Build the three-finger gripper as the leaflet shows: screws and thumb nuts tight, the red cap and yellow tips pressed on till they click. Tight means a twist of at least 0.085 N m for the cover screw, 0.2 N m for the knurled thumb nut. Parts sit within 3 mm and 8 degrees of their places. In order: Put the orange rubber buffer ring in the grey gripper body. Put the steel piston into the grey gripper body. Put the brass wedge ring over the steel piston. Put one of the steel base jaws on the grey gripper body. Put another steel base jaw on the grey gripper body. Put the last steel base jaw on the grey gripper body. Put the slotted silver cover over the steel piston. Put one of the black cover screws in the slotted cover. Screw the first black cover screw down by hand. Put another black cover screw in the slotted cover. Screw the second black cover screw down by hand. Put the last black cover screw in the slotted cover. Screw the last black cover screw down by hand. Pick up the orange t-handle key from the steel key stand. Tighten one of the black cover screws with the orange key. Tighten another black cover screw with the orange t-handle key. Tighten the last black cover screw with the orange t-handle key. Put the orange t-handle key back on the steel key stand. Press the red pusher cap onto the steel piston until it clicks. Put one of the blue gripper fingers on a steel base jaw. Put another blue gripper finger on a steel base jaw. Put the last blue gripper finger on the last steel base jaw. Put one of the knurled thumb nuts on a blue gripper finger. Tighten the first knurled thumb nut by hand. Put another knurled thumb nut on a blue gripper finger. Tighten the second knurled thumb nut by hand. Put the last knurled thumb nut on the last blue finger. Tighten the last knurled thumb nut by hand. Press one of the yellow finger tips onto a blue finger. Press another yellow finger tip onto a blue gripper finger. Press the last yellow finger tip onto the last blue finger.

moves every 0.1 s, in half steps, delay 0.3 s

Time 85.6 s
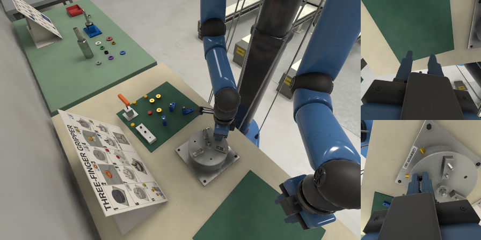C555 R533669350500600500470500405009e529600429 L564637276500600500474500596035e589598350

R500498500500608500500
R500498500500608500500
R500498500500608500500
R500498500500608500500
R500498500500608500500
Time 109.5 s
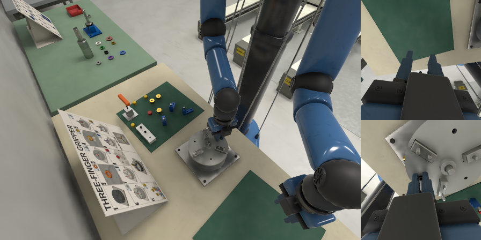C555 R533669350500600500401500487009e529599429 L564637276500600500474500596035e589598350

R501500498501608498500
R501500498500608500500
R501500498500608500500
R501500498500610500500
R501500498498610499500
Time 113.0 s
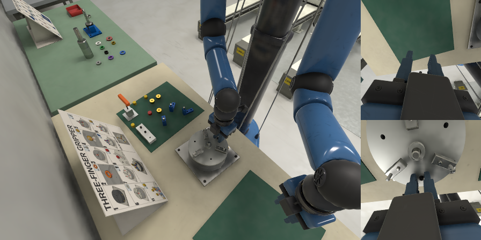C555 R533669349500600500430500571016e529599428 L564637276500600500474500596035e589598350

R500498500498394499500
R499494502498402499500
R499474504499440502500
R492454504499476502500
R468444507500484500500
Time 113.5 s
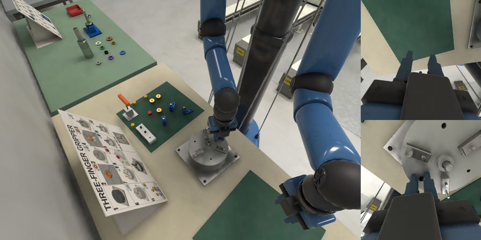C555 R533669349501600499405500470016e528600429 L564637276500600500474500596035e589598350

R438448514502478501512
R417476519502470501500
R407504522500464500500
R403518522500462500500
R401518520500464500500
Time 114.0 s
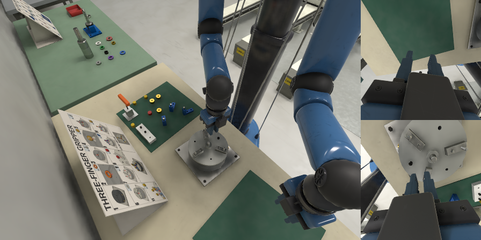C555 R524657351500600499414500450016e526601431 L564637276500600500474500596035e589598350

R403518522499464502500
R403518522499462502500
R403518522501462503500
R403516522501462503500
R403516521499462502500
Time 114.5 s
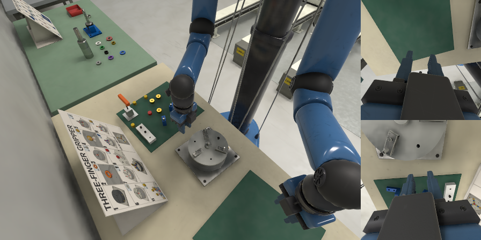C555 R494662358501600499440500420028e518601435 L564637276500600500474500596035e589598350

R401518520499464502500
R403518522500464500500
R407518522500464500500
R422526517499468502500
R440536513499476502500
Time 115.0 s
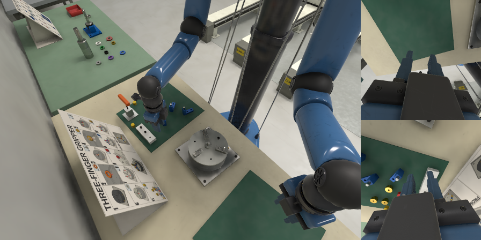C555 R467668364501600500471500404028e508599432 L564637276500600500474500596035e589598350

R468534507499488502500
R490526503
R500516500
R501508498
hold
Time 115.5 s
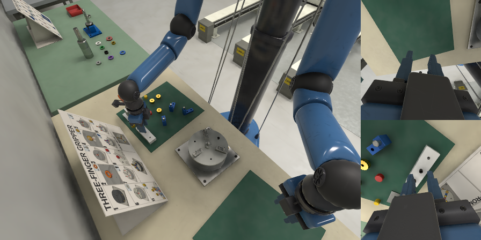C555 R453675368501600500489500401028e500595429 L564637276500600500474500596035e589598350

R502502501
hold
hold
hold
R500516500500498500500
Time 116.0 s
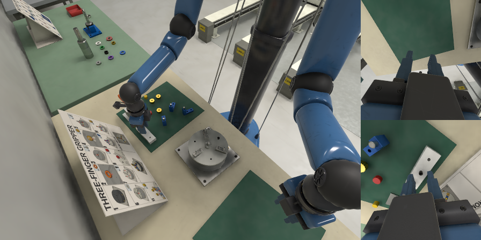C555 R453677367500600500489500401028e500595428 L564637276500600500474500596035e589598350

R500532500
R500526500
R500512500
R500506500
R500504500
hold
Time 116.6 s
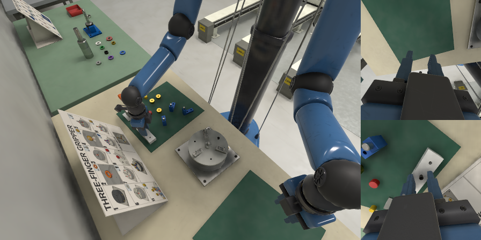C555 R454682367500600500490500401028e499594427 L564637276500600500474500596035e589598350

hold
R500500500502500501480
hold
hold
hold
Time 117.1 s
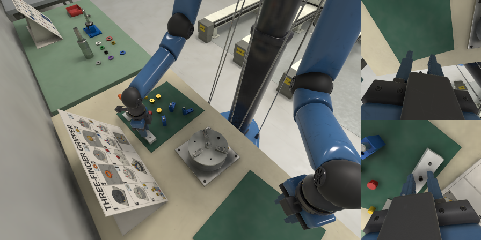C555 R453683367500600500490500401028e498593426 L564637276500600500474500596035e589598350

hold
hold
hold
hold
R500500500500500500497
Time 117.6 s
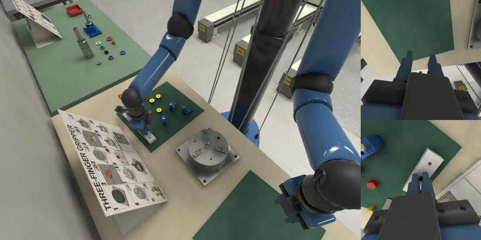C555 R453683367500600500490500401009e498593425 L564637276500600500474500596035e589598350

hold
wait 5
R501484503
R502466501
R508454496500496500500
R519452490500488500500
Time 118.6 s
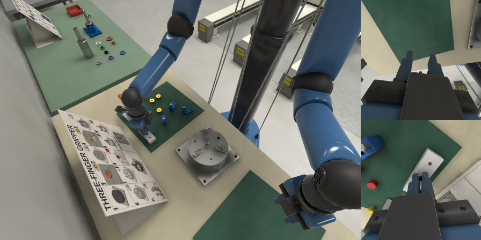C555 R453683367500600501490501401009e498593425 L564637276500600500474500596035e589598350

R539462480500478500500
R556474469500468500500
R563480465500464500500
R564482463500464500500
R564482463500462500500
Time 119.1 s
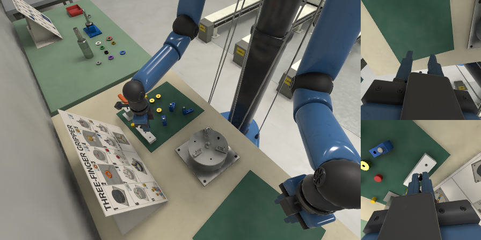C555 R460672364500600500502500400009e503596429 L564637276500600500474500596035e589598350

R564480463498462499500
R563480465499464497500
R565480466501464498500
R564480463500462500500
R565480462500462500500
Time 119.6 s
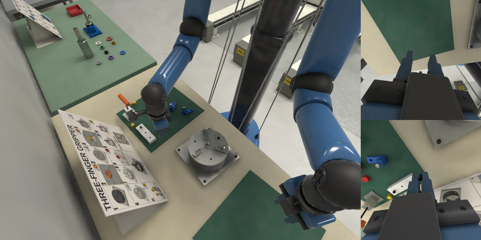C555 R477667354499600500537500407009e510597427 L564637276500600500474500596035e589598350

R564480463500464500500
R563482465500464500500
R564482463498464499500
R566480464499462497500
R566480464501462498500
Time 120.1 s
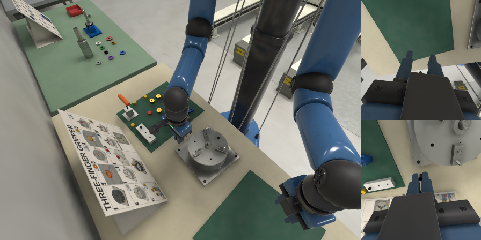C555 R495661344499600500568500426009e515595421 L564637276500600500474500596035e589598350

R564480463500464500500
R564480463500464500500
R562486465500464500500
R551510471500470500500
R536534481498480499500
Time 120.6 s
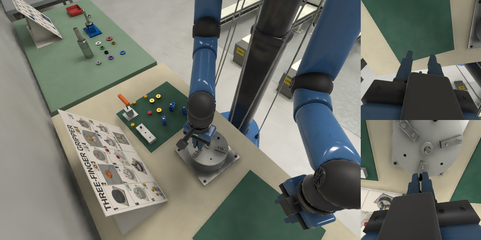C555 R514656333500600500589500455009e521592414 L564637276500600500474500596035e589598350

R519536490498490499500
R506526496
R500516500
R500508500
R500504500
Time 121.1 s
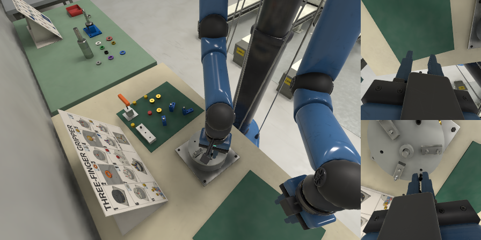C555 R524661327500600500597500474009e525587406 L564637276500600500474500596035e589598350

hold
hold
R500508500
R500516500503498499500
R500514500
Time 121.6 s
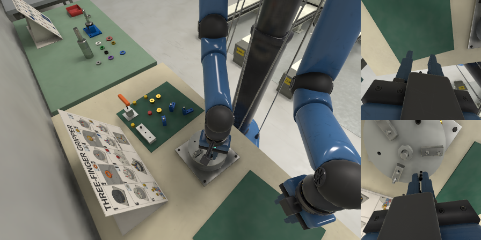C555 R524663327500600499597500474009e525586406 L564637276500600500474500596035e589598350

R500510500500500500500
R500510500
R500510500
R500510500
R500510500
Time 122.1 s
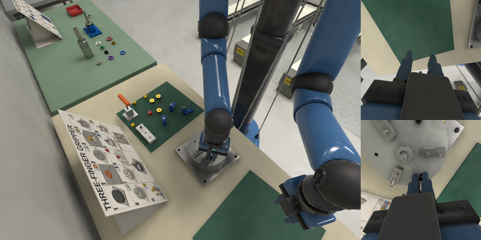C555 R524667327500600500597500475009e525584403 L564637276500600500474500596035e589598350

hold
R500502500
hold
hold
R500500500500546500500
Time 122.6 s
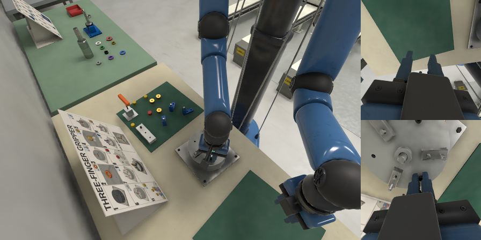C555 R524669327500600500597500475009e525583402 L564637276500600500474500596035e589598350

R500500500500592500500
R500500500502606501500
R502500501502608501500
R502500501500608500500
R502500501500608500500
R502500501500608500500
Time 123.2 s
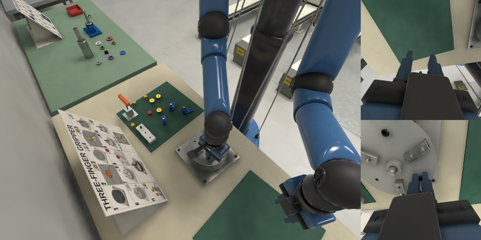C555 R524669327500600501561500421009e525583402 L564637276500600500474500596035e589598350

R502500501500608500500
R502500501502608501500
R503500499503608499500
R503500499500608500500
R501500498500608500500
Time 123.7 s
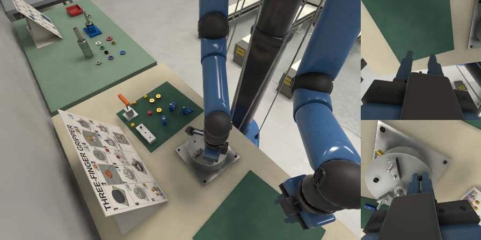C555 R524669327500600501453501412009e525583402 L564637276500600500474500596035e589598350

R501500498500608500500
R501500498500608500500
R501500498500610500500
R501500498500608500500
R501500498500608500500
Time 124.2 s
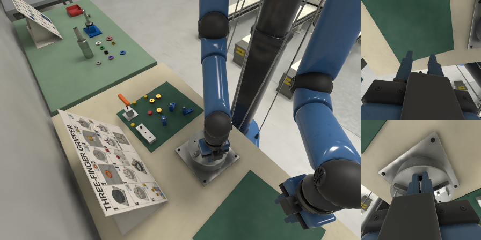C555 R524669327500600500401500485009e525583402 L564637276500600500474500596035e589598350

R501500498500608500500
R501500498500608500500
R501498498500608500500
R501498498500608500500
R501498498500608500500
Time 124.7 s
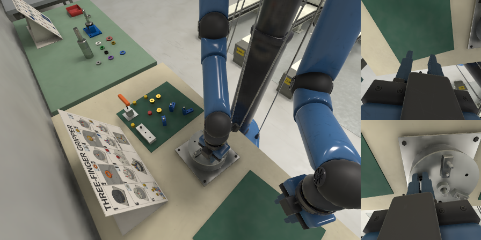C555 R524669327500600500446500584008e525583402 L564637276500600500474500596035e589598350

R501498498500608500500
R500498500500608500500
R500498500499608502500
R500498500499608502500
R500498500500608500500
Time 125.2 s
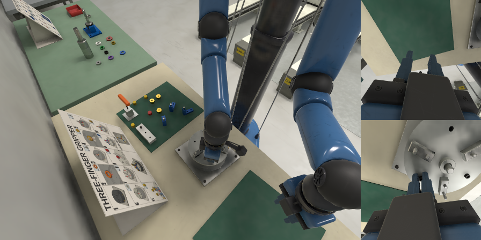C555 R524669327501600500535500594008e525583402 L564637276500600500474500596035e589598350

R500498500500600500500
R500498500500562500500
hold
R500498500500504500500
hold
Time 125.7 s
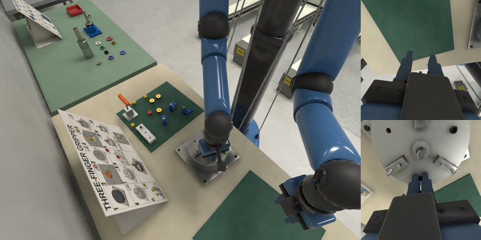C555 R524669327500600500597500524008e525583402 L564637276500600500474500596035e589598350

hold
R500498500500498500507
hold
hold
hold
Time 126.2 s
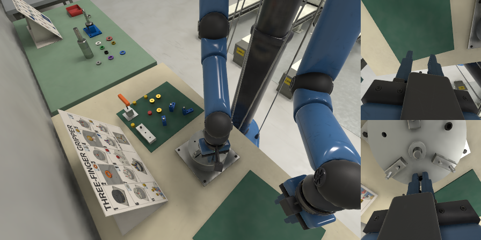C555 R524669327500600500598500520008e525583402 L564637276500600500474500596035e589598350

R501500503500492500500
R502500501500454500500
R500500500500414500500
R500500500498396499500
R499500502498392499500
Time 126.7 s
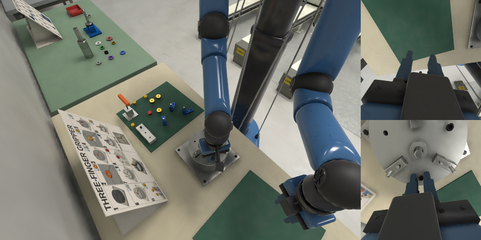C555 R524669327500600500596500528015e525583402 L564637276500600500474500596035e589598350

R499500502500390500500
R500498500500392500500
R501498498500392500500
R500500500500390500500
R500500500500392500500
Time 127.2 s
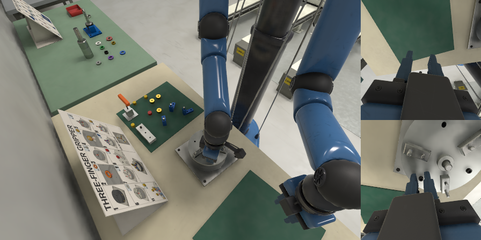C555 R524669327500600500518500598015e525583403 L564637276500600500474500596035e589598350

R499500502500392500500
R500500500498392499500
R501500503498392499500
R501498503500392500500
R500498500500390500500
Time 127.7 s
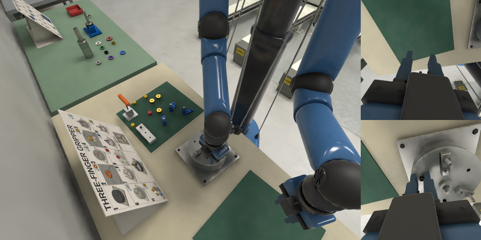C555 R524669327501600500424501565015e525583402 L564637276500600500474500596035e589598350

R501498498500390500500
R500500500500392500500
R500500500500392500500
R499500502498392499500
R500498500498392499500
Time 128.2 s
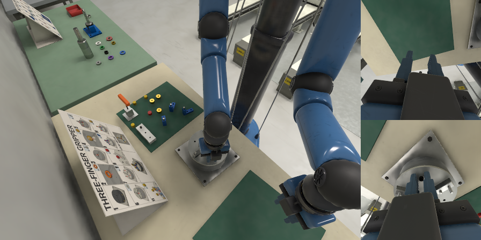C555 R524669327501600500403501477015e525583402 L564637276500600500474500596035e589598350

R499500502500392500500
R500500500499392502500
R500500500498392499500
R500498500498392499500
R500498500500390500500
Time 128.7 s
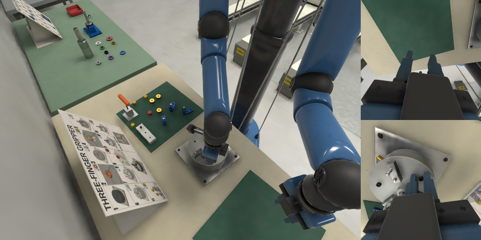C555 R524669327501600501470501405015e525583402 L564637276500600500474500596035e589598350

R502500501500390500500
R500500500498392499500
R500500500498392499500
R500500500500400500492
R499500502500438500500
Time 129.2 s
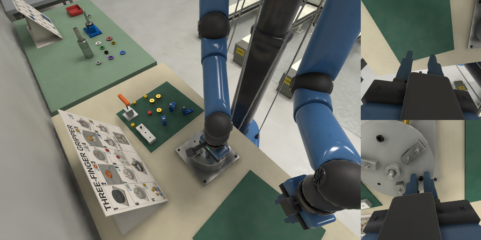C555 R524669327500600501568500427015e525582402 L564637276500600500474500596035e589598350

R499500502500486500500
R501500503500544500500
R501500503500588500500
R501500503500604500500
R501500503502608501500
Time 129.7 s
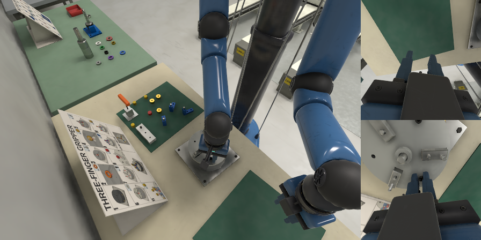C555 R524669327500600501595500470009e525583402 L564637276500600500474500596035e589598350

R501500503502610501500
R501500503500608500500
R501500503500608500500
R501500503502610501500
R501500503503608499500
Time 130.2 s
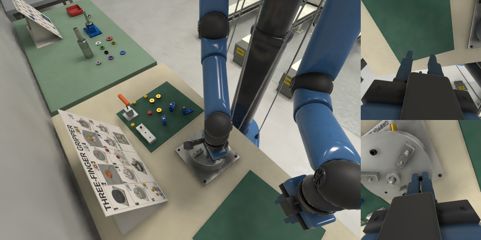C555 R524669327500600500525500403009e525583402 L564637276500600500474500596035e589598350

R502500501501608498500
R502500501500608500500
R501498503502608501500
R501498503502608501500
R502498501501608498500
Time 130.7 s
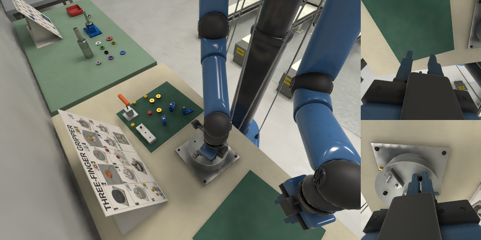C555 R524669327501600500429501429009e525583402 L564637276500600500474500596035e589598350

R502498501501610498500
R502498501500610500500
R502498501502608501500
R502498501500608500500
R500498500500608500500
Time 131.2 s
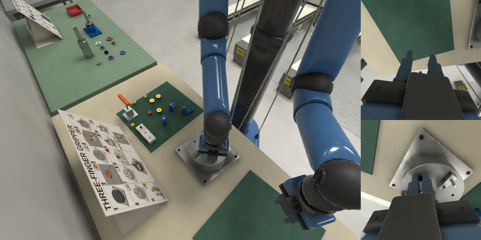C555 R524669327501600500407501536009e525583403 L564637276500600500474500596035e589598350

R500498500501608498500
R500498500501608498500
R500498500500608500500
R500498500502608501500
R500498500502608501500
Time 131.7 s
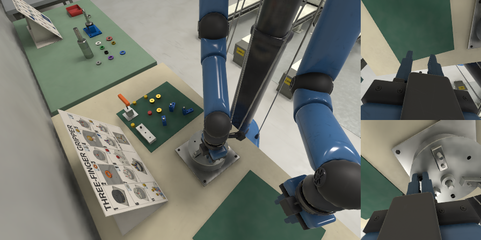C555 R524669327501600500473501596009e525583403 L564637276500600500474500596035e589598350

R500498500500610500500
R499498502500610500500
R499498502500608500500
R499498502502600501500
R501498503502562501500
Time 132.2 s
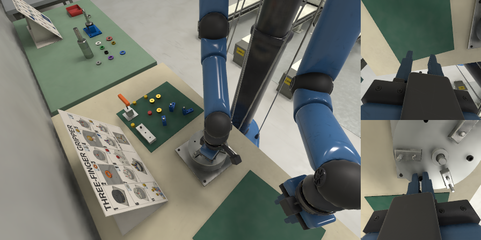C555 R524669327500600500570500571009e525583402 L564637276500600500474500596035e589598350

hold
hold
R499498502500500500500
R499498502500500500506
hold
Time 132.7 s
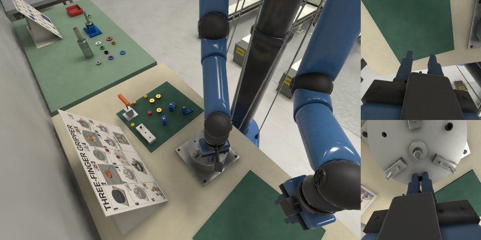C555 R524670327500600500598500521009e525583402 L564637276500600500474500596035e589598350

hold
hold
R500498500500492500500
R502500501500454500500
R502500501498412499500
R500500500498396499500
